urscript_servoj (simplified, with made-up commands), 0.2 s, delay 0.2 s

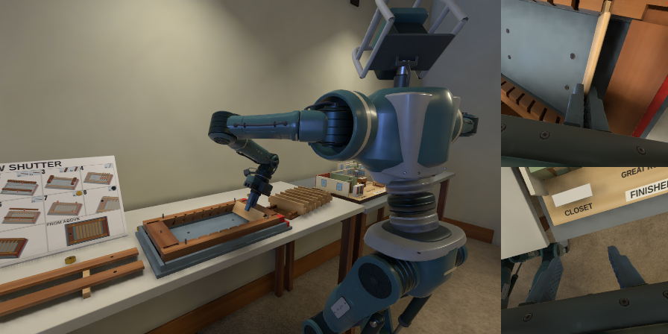R joints 74 89 -76 126 -91 89 32, 328 -374 162, 0 0 -100, 10 -100 0, 63. L joints 91 46 -118 111 -106 94 -103, 381 304 57, -9 49 -87, 13 -86 -50, 5. Torso joints 423. Base. Camera -390 695 388, 87 -45 -19, -46 -89 0
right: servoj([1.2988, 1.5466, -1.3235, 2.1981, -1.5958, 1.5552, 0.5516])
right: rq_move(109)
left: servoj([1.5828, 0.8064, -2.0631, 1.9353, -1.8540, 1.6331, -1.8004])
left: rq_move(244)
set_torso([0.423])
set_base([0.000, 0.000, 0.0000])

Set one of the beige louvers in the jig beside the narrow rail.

left: servoj([1.5759, 0.8176, -2.0749, 1.9553, -1.8912, 1.6205, -1.7867])
left: rq_move(255)
set_base([0.000, 0.000, -0.0001])
